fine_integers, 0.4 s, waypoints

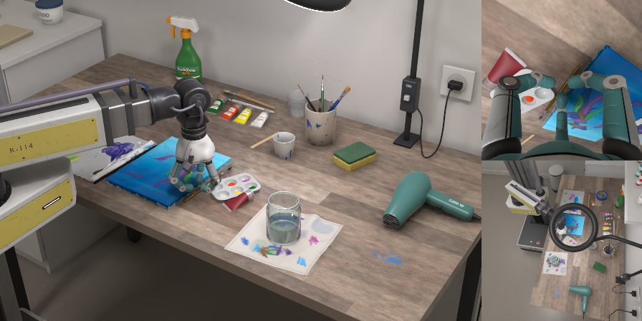R 292 432 29, 0 -1 -100, -100 3 0, 23, tips 0 -19 133, 17 9 133, -17 10 133. Camera 1218 -640 982, -51 68 -53, 81 58 -3
29212,43195,2940,21834,-22503,24,2255,0,-1938,13276,1687,922,13256,-1651,984,13266

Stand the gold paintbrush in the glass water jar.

29211,43206,623,21834,-22502,22,2329,0,-1931,13284,1657,952,13193,-1672,1008,13283
